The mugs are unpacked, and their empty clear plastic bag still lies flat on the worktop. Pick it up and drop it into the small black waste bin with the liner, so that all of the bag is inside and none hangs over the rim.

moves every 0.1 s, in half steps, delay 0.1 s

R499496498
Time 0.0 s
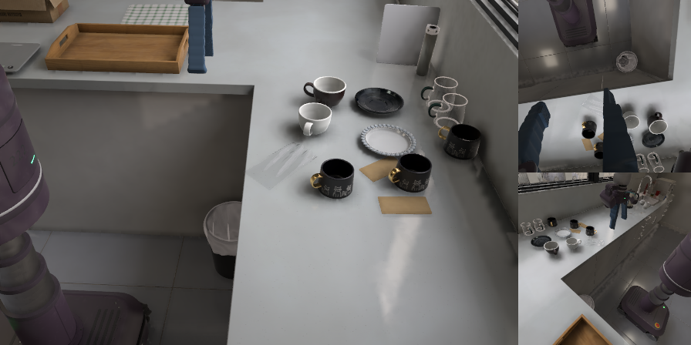C540 R463626506499600500505500600116e419511491

R506504494501496497500
R519520485503492493497
R531536479508484490500
R544546475509476484495
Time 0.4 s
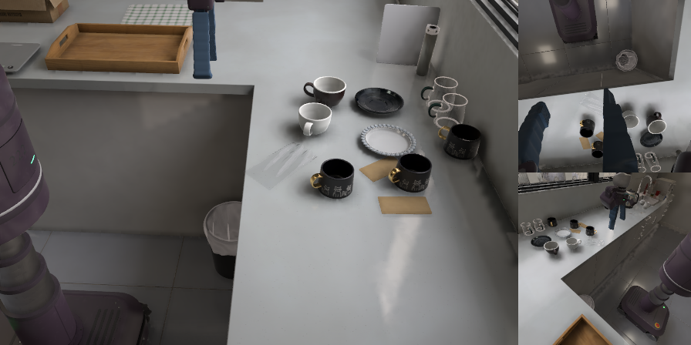C540 R465629505501600500502500600116e420513490

R543550474511474481500
R540548478511472478500
R536544478510472476495
R531544479509472477496
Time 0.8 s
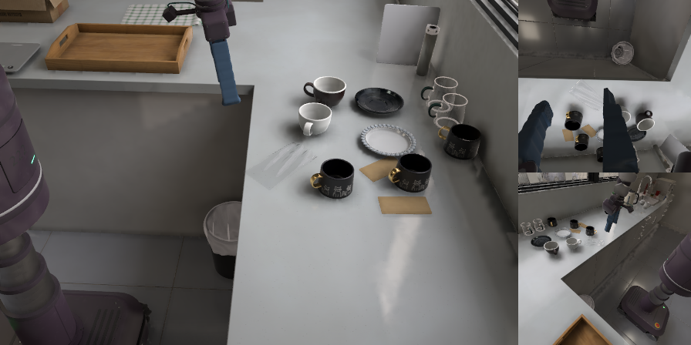C540 R475639500511599510482492598111e427519480

R534544482511472478500
R532546483511472478500
R529546483511472478500
R529548483511470478497
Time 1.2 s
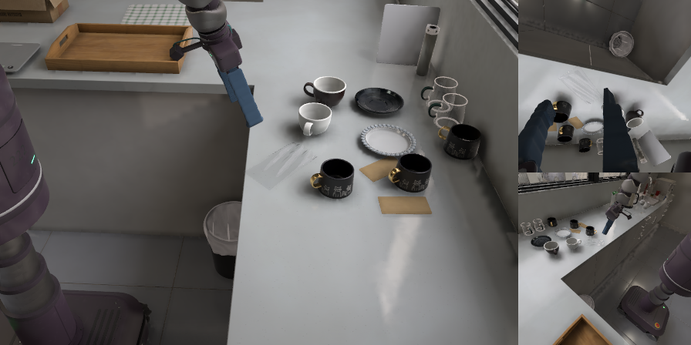C540 R483652496523594523457488590107e432527466

R530550484510472479500
R529552485508476480500
R524552486508480483500
R518546488507486486500e499572462
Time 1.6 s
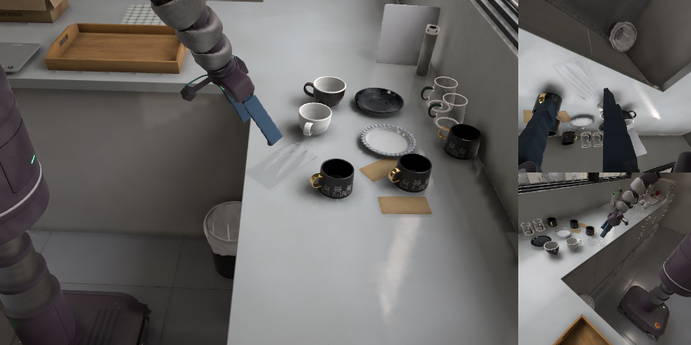C540 R490663493529589536438489578104e435543448

R514532488503492491500
R504516492
R499502498499500496500
hold
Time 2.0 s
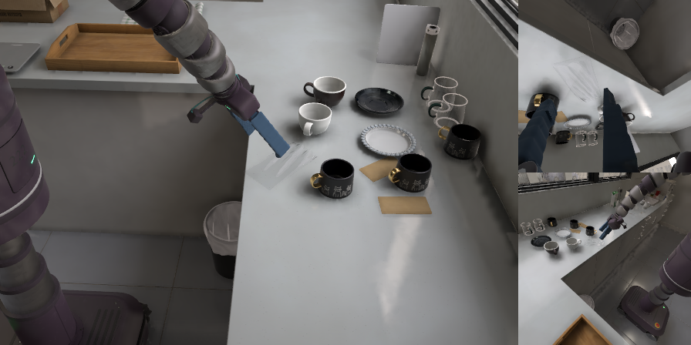C540 R492669491531586540433490574104e435554443

R497498499
R499504503
R507516507500498500500
R517532510500498500503e515534533
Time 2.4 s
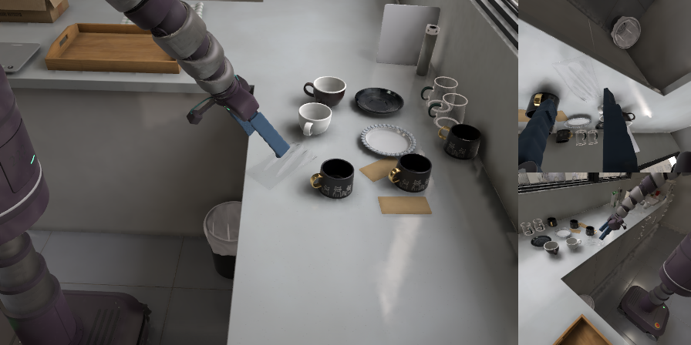C540 R492670492532586540433490573104e435555443

R528548513499498498500e523548552
R527558515499496498500e523558559
R528556513498498497500e519558557
R518550509e522548543
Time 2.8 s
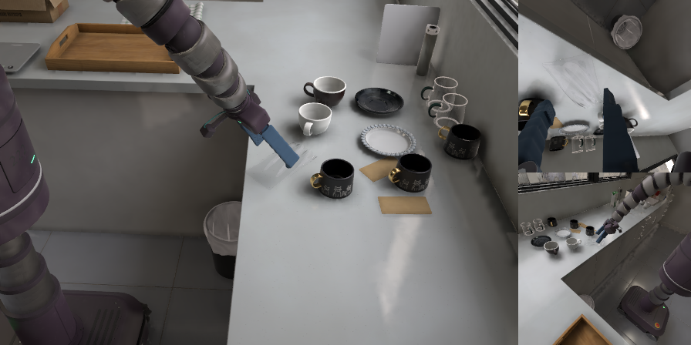C540 R497680495530585542431489571107e438565452

R509536506e516534528
R504526502e510526518
R503518501e505522514
R500516500e507516507
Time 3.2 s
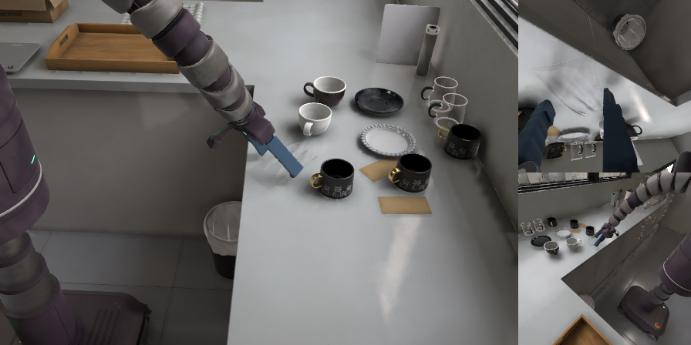C540 R500689496530586542430490571107e442573459

R500508500e507508503
R499502498499500498472e506504501
hold
R499500498499500498460
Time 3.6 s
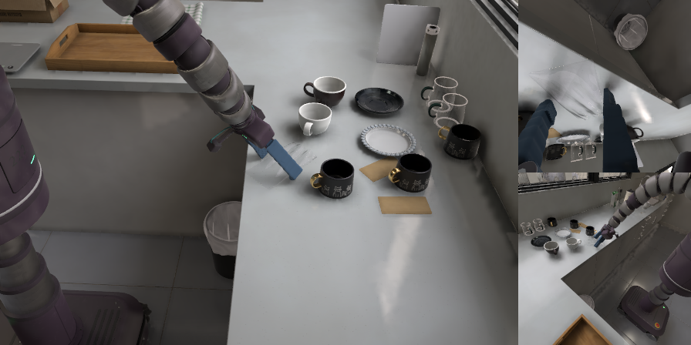C540 R501692496531586541431491571098e443575460

R499500498498500497461
R497500499498500497460
R495500503500500500473
R495500503500498500500
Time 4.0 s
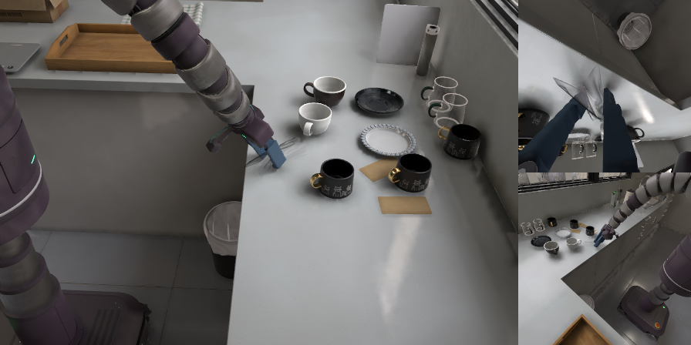C540 R501692496534586539431494572029e442575460

hold
R496500501500500500500
R496500501501500502474
hold
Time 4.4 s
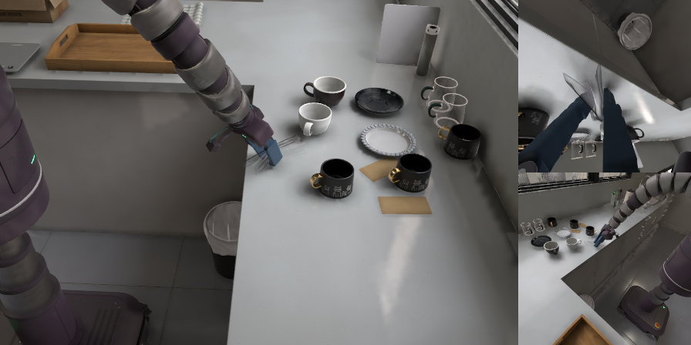C540 R501692496534586539431495572022e442575460

hold
R496500501500500500500
R497498502
R497488502
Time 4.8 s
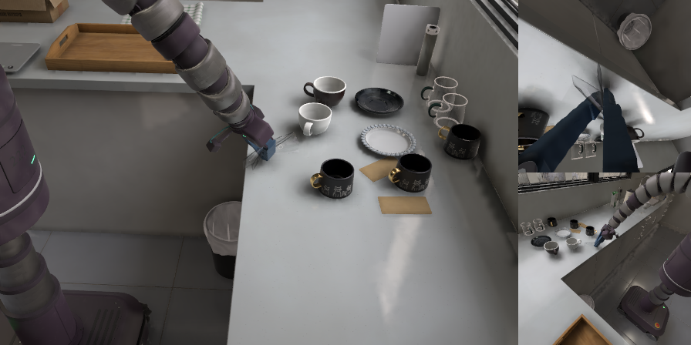C540 R501692496534586539431495572002e442575460

R496472501
R496454501
R500438500
R499424506
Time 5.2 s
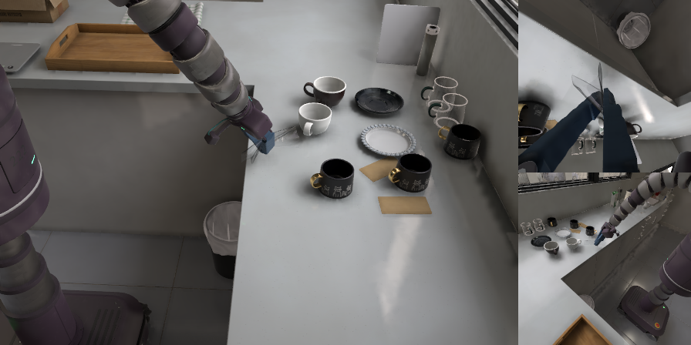C540 R501685497534586539431495572002e442569457

R496414508
R497412509
R495424513
R496440515
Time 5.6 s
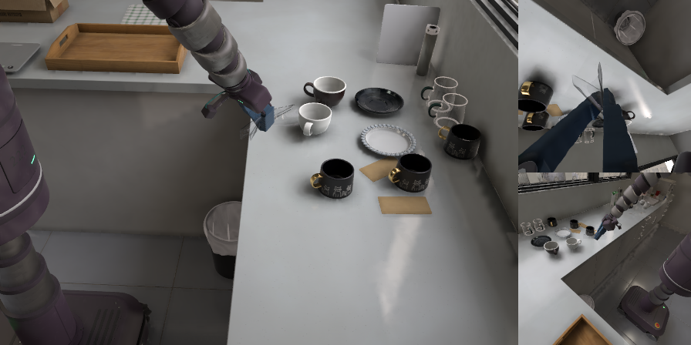C540 R500668499534586539431495572002e442554454

R492460513
R496474508
hold
hold
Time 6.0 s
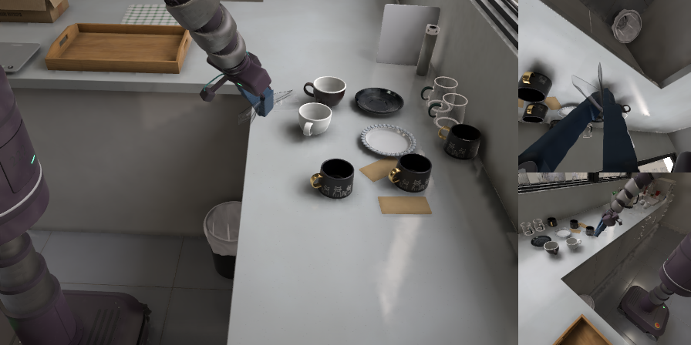C540 R499661501533586539431494572002e440545456

hold
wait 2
R497496499
R496494501
hold
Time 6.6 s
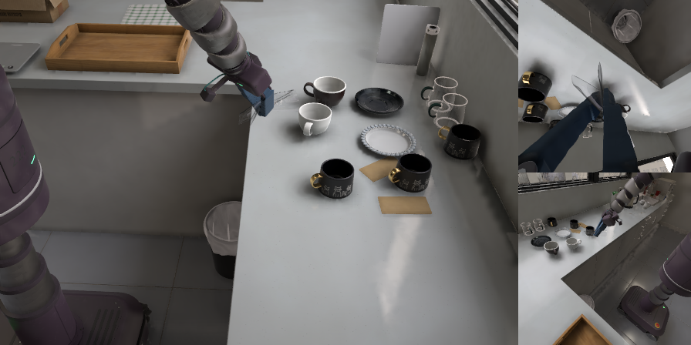C540 R499661501533586539430494572002e440545456

R497494499
hold
hold
R483498518496494498500
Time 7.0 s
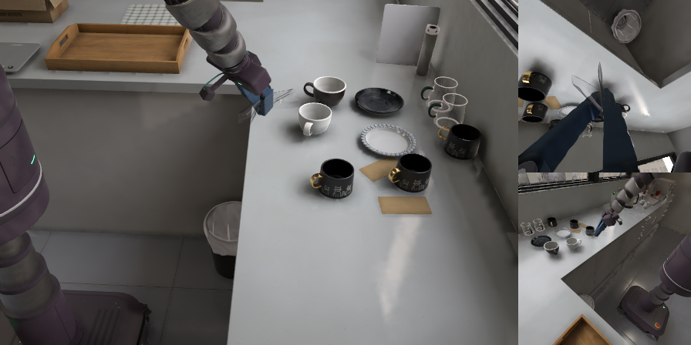C540 R499660501533586539430494572002e440545456

R468498538492486496500
R457500554487476492500
R452506561486470490500
R452510561485468488500
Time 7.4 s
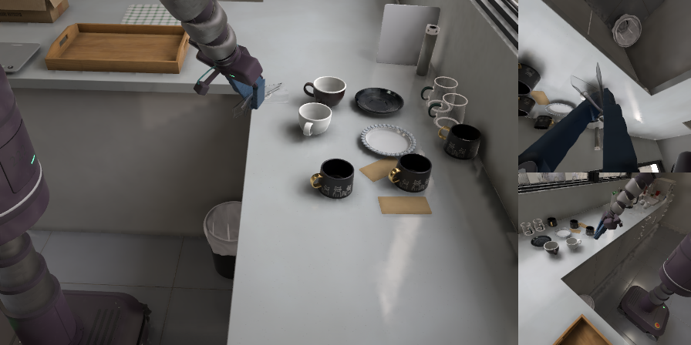C540 R492661510532587537422503562002e438543462

R455514555483468490500
R458516552483466490500
R466516547485468488500
R469520543485468488500
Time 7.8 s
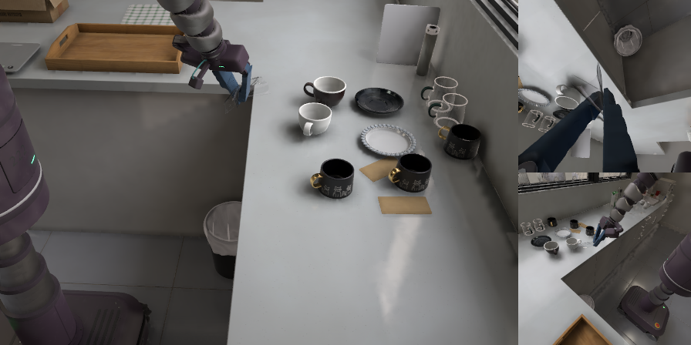C540 R483665522531589534410516540002e435543475

R468522541485466488500
R471526539485466488500
R474526537485468486500
R476528536485468486500
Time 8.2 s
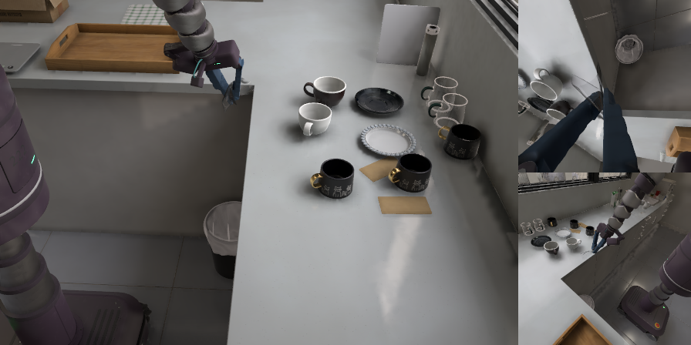C540 R478670530530590532405526517002e433546486

R477528535485468486500
R478532532487468487500
R480534528485468486500
R483536528487468485500
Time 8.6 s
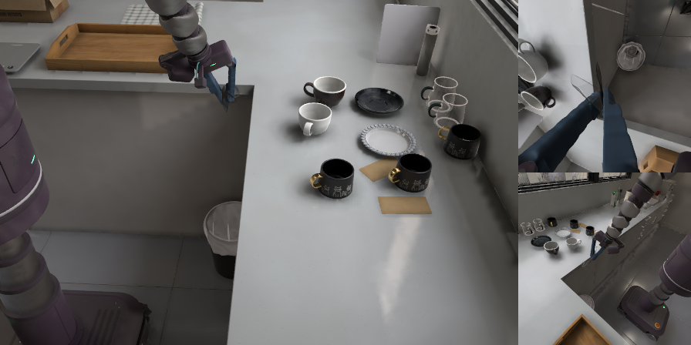C540 R473677538532590529407536490002e431552498

R485536527487468485500
R486536526487468485500e491538537
R485540525487466485500
R489542522487468485500
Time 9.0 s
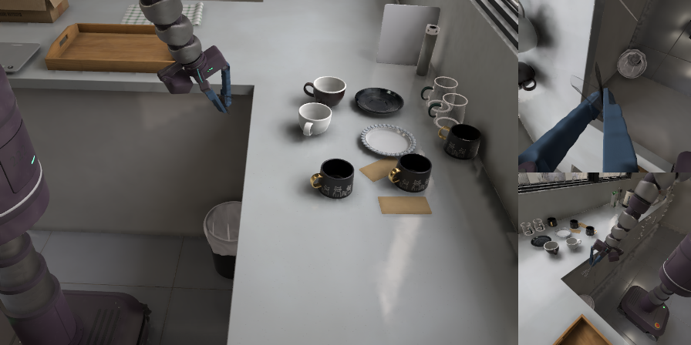C540 R470686544534590528417543463002e428560508

R491542523489468483500
R493544522489468483500
R492548520487468485500
R493550522489468483500
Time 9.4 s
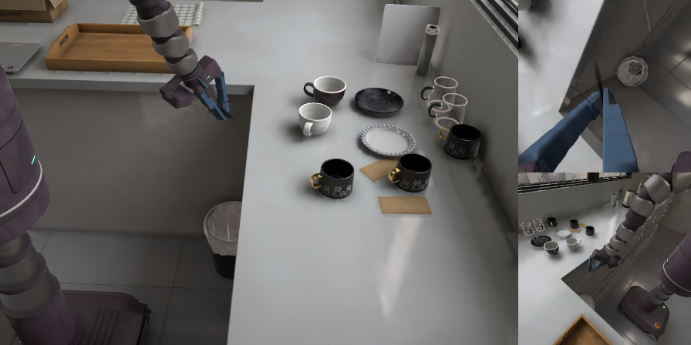C540 R468699550538589527437546438002e426570517

R495552521489468483500
R494558516489468483500
R495562518490466482500
R498570518492466484500
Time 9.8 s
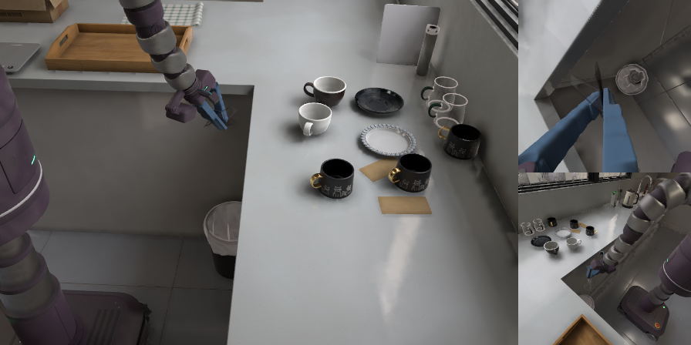C540 R468712555541587528461545420002e422584523

R500572514492470484500
R501558512494478487500
R501542509496484491500
R498522501
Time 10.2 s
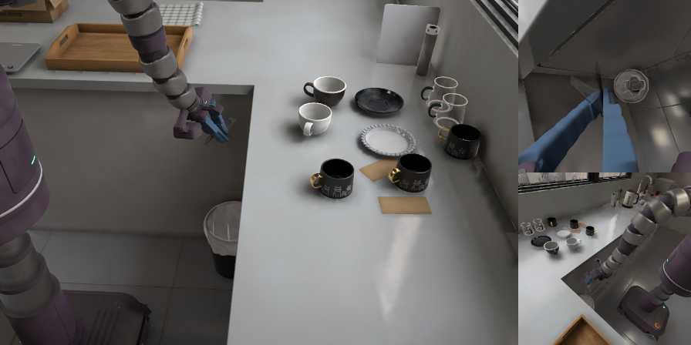C540 R468726559543585531482542411002e423601524

R499504498501498497500
hold
hold
R501496497
hold
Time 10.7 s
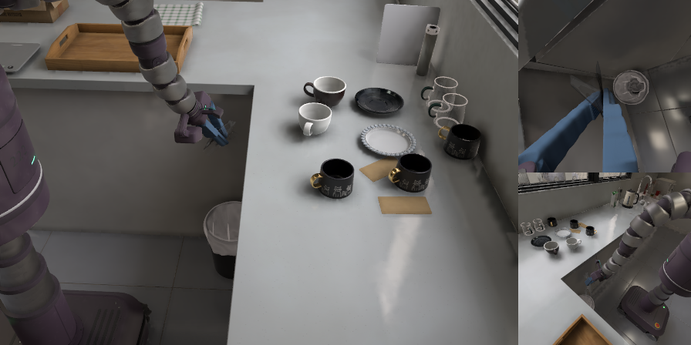C540 R468729559544584532484542411002e423605523

R499498498
R499504498
R499512498e501516504
R499520498e499526506
R499530498e499534506
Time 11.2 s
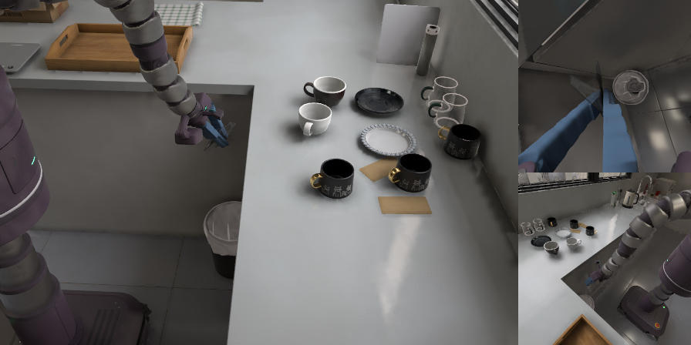C540 R468730559544584532485542411002e423607523

R499536498e499542503
R497546499e498550501
R500548500e500554500
R499544498e502550499
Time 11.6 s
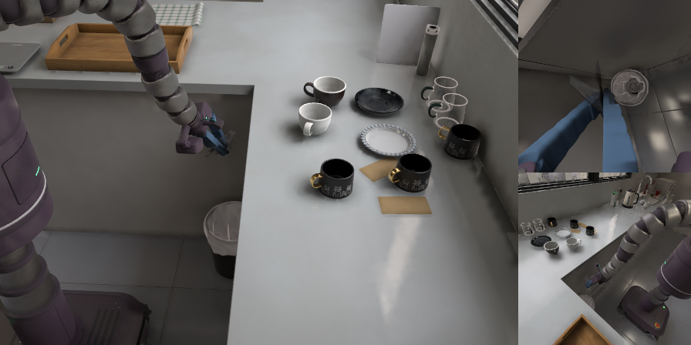C540 R468738559544584532484542411002e423616524

R499536498e500542500
R499538498e501544502
R499540498e501544502
R497540499e500546500
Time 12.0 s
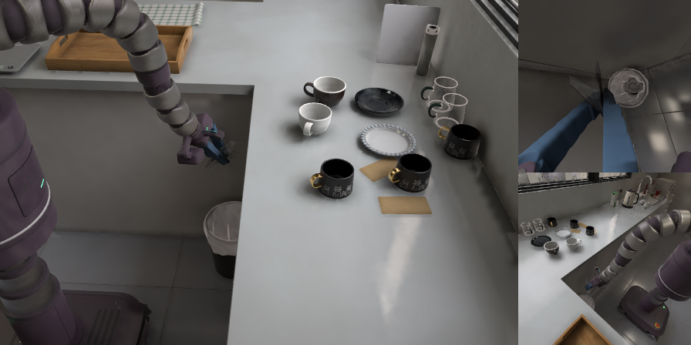C540 R468750559544584532484542411002e423626524

R497540499e500546500
R500540500e502546499
R501542497e501548502
R499540498e501546502
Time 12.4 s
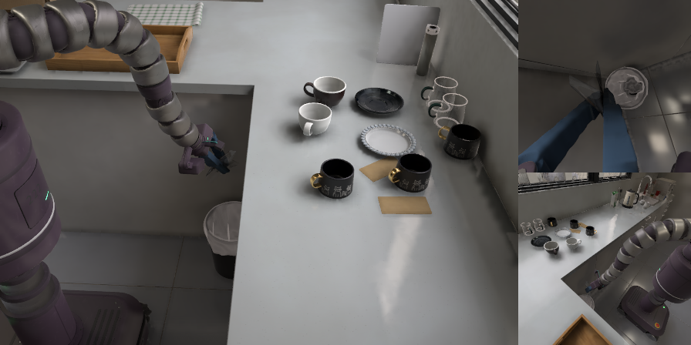C540 R468760559544584532484542411002e423636524

R497542499e500548500
R498540501e500546500
R499544498e502550499
R499542498e502548499
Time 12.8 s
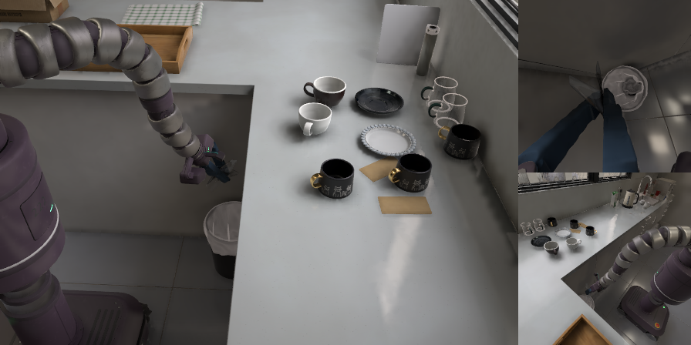C540 R467769559544584532484542411002e423646524

R499540498e500546500
R499540498e501544502
R499542498e501546502
R500540500e500546500
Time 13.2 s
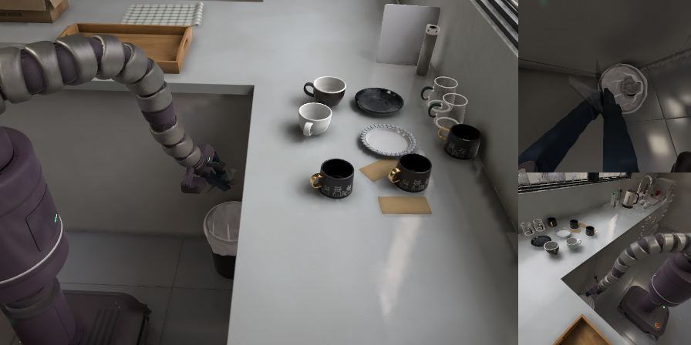C540 R467780559544584532484542411002e423656524

R500540500e500546500
R500534500e502542499
R499534498e500540500
R499532498e499536503
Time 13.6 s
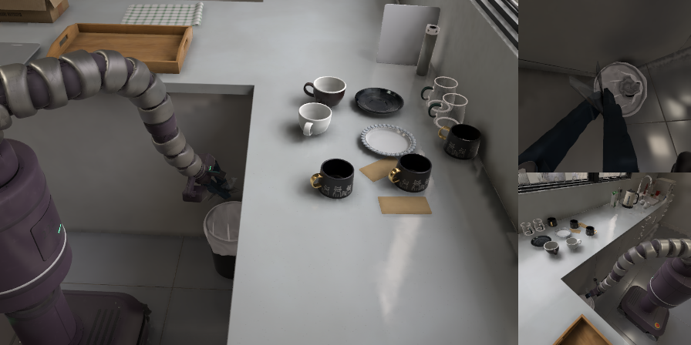C540 R468788559544584532484542411002e423665524

R499530498e499536503
R499524498e499532503
R498518501e500524500
R498508501e499514503
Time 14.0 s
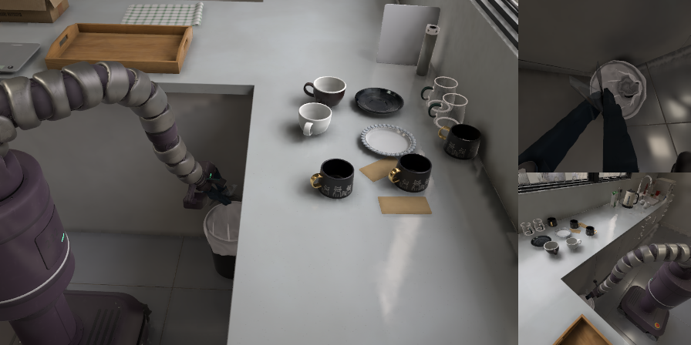C540 R468796559544584532484542411002e423672524

R500500500e501506502
Re502502499
R499498498e500502500
hold
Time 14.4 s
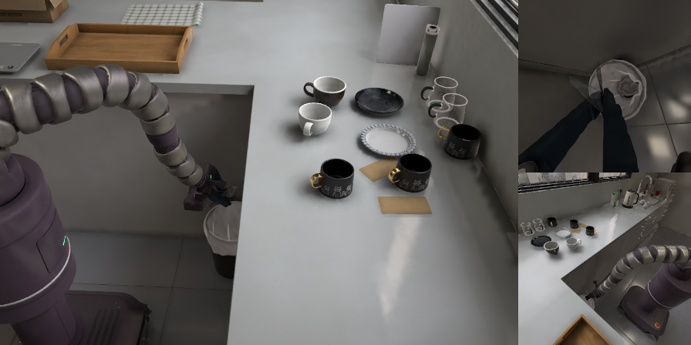C540 R468797559544584532484542411002e423673524

hold
hold
hold
R503518498
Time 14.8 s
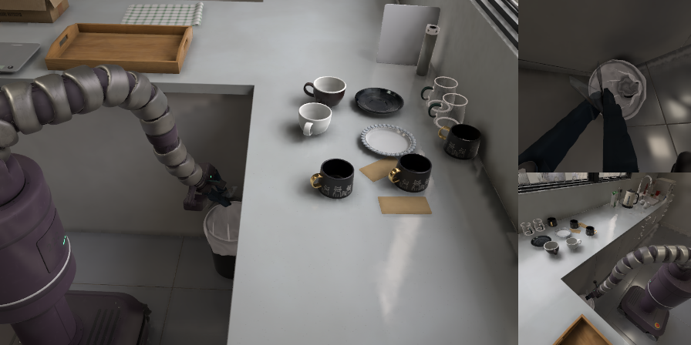C540 R468798559544584532484542411002e423674524

R507542496
R508560494500498500500
R503570493498498501500
R502572496498498501500
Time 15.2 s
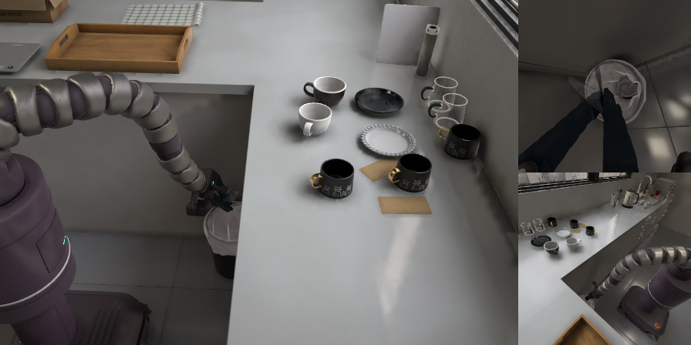C540 R469804559543584532484542410002e424682523

R498572494
R501558494
R498542494499500498500
R499520498
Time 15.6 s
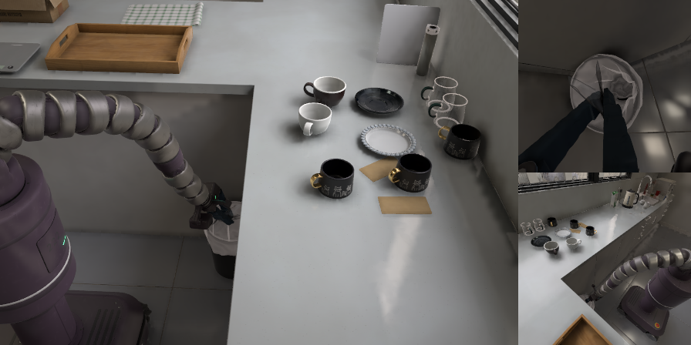C540 R470821558541586531485540410002e422698521

hold
hold
hold
hold
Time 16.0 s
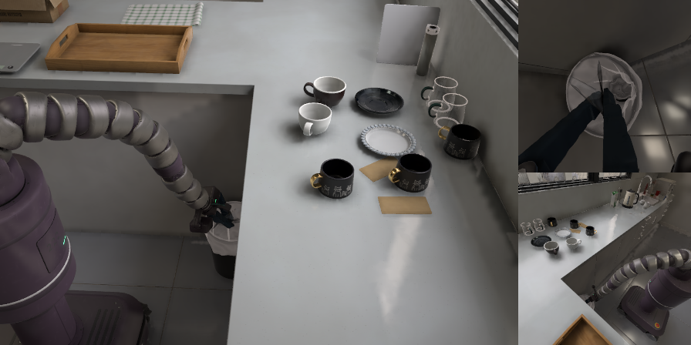C540 R470824557542586530485539409002e421701521

hold
R499496498500500500540
R499496498500500500540
R500496500500500500540
R500496500500500500537
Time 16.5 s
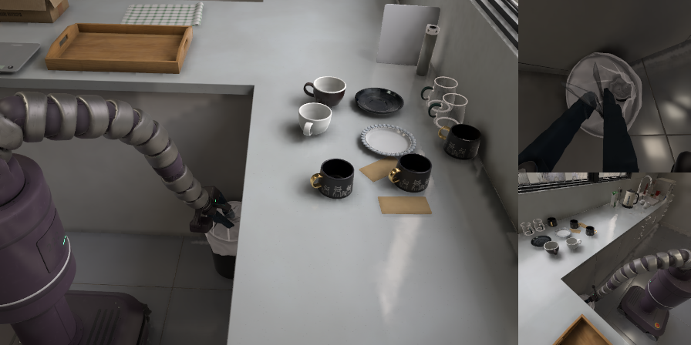C540 R469824557542586530485539409028e421701521

hold
hold
R496490498
R491478494
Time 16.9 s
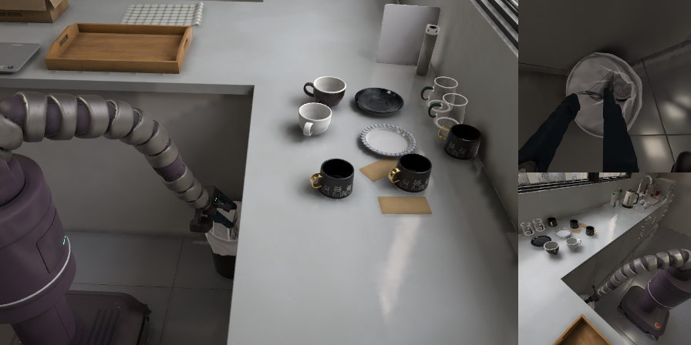C540 R469824557542586530485539409056e421701521

R486466490e513466491
R485460488e513460494
R486448490501500502508e508444502
R484432491
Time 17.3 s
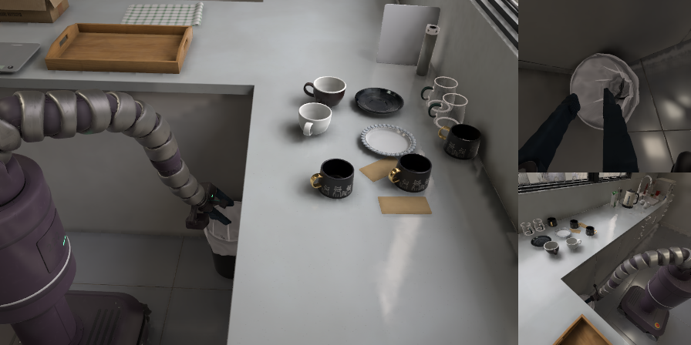C540 R466817556542585530485540409056e423694520

R486416490499500503532
R491406494
R494406494498500501536
R495414496
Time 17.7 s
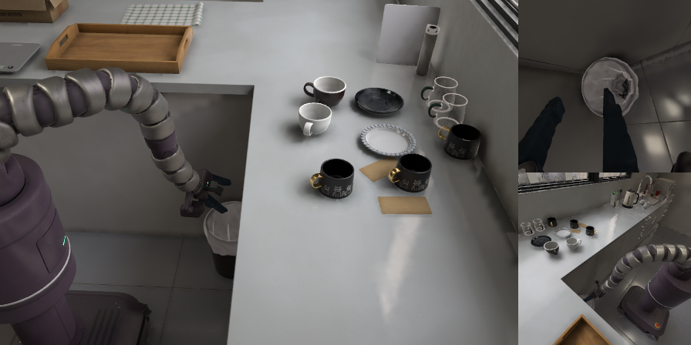C540 R464799554542585531485540410094e423676521

R501428502498500501514
R500446500
R500464500
hold
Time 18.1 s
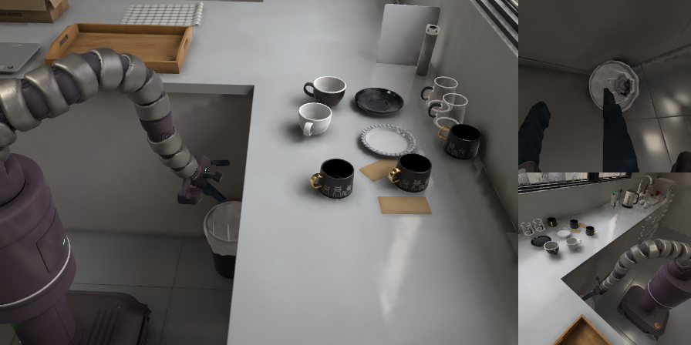C540 R464785553542585531485540410115e422660523

hold
hold
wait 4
R502494499
hold
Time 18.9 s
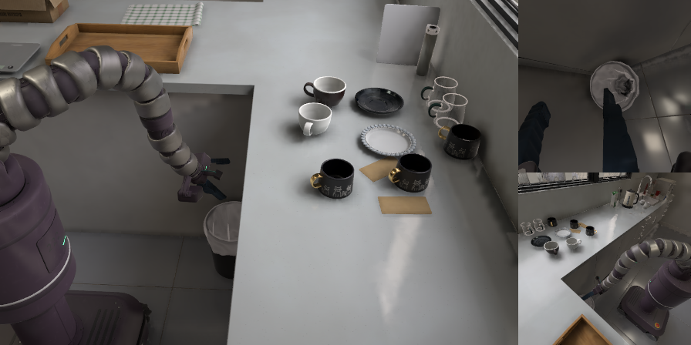C540 R464784553542586531485540409115e422658523

R499496498
hold
hold
R500496500
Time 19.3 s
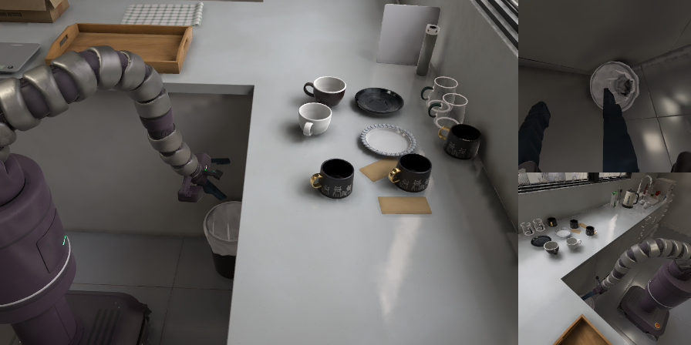C540 R464784553542586531485540409115e422658523

hold
hold
hold
hold
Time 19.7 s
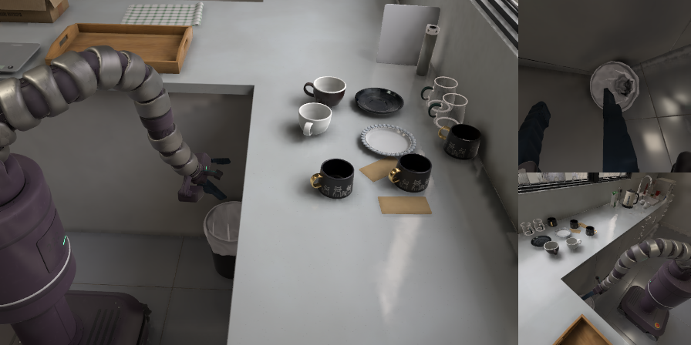C540 R464784553542586531485540409115e422658523

done
